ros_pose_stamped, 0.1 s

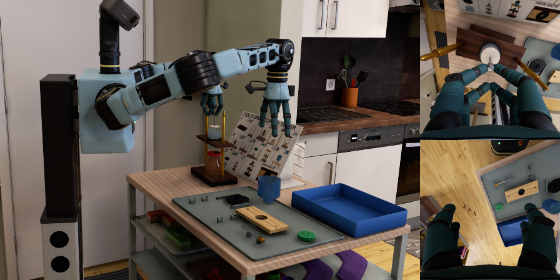R 525 -231 1213, 0 0 -100, 0 100 0, 112, tips 19 -66 131, 19 66 131, -19 66 131, -19 -66 131. L 471 499 1124, 0 0 -100, 50 -86 0, 6, tips 19 12 130, 19 -11 130, -19 -6 128, -19 6 129. Base. Camera 89 -1596 1509, 17 96 -23, 98 -17 3
right_pose: {position: {x: 0.5248, y: -0.2308, z: 1.2135}, orientation: {x: 0.000, y: -1.000, z: 0.001, w: 0.001}}
right_gripper: {position: 0.1117}
right_thumb: {thumb_x: 0.0186, thumb_y: -0.0659, thumb_z: 0.1311}
right_index: {index_x: 0.0186, index_y: 0.0658, index_z: 0.1312}
right_middle: {middle_x: -0.0186, middle_y: 0.0658, middle_z: 0.1312}
right_ring: {ring_x: -0.0186, ring_y: -0.0657, ring_z: 0.1312}
left_pose: {position: {x: 0.4713, y: 0.4988, z: 1.1241}, orientation: {x: 0.966, y: 0.260, z: 0.000, w: 0.001}}
left_gripper: {position: 0.0063}
left_thumb: {thumb_x: 0.0186, thumb_y: 0.0118, thumb_z: 0.1302}
left_index: {index_x: 0.0186, index_y: -0.0106, index_z: 0.1304}
left_middle: {middle_x: -0.0186, middle_y: -0.0059, middle_z: 0.1284}
left_ring: {ring_x: -0.0186, ring_y: 0.0057, ring_z: 0.1286}
base: {forward: 0.0000, left: 0.0000, turn_left: 0.000}

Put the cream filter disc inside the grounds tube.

right_pose: {position: {x: 0.5242, y: -0.2309, z: 1.2138}, orientation: {x: 0.000, y: -1.000, z: 0.000, w: 0.001}}
right_thumb: {thumb_x: 0.0186, thumb_y: -0.0658, thumb_z: 0.1312}
right_index: {index_x: 0.0186, index_y: 0.0657, index_z: 0.1312}
right_middle: {middle_x: -0.0186, middle_y: 0.0657, middle_z: 0.1312}
left_pose: {position: {x: 0.4703, y: 0.4986, z: 1.1167}, orientation: {x: 0.966, y: 0.260, z: -0.001, w: -0.002}}
left_gripper: {position: 0.0000}
left_thumb: {thumb_x: 0.0186, thumb_y: 0.0029, thumb_z: 0.1262}
left_index: {index_x: 0.0186, index_y: 0.0049, index_z: 0.1227}
left_middle: {middle_x: -0.0186, middle_y: 0.0031, middle_z: 0.1241}
left_ring: {ring_x: -0.0186, ring_y: -0.0035, ring_z: 0.1242}
base: {forward: 0.0000, left: -0.0002, turn_left: 0.000}
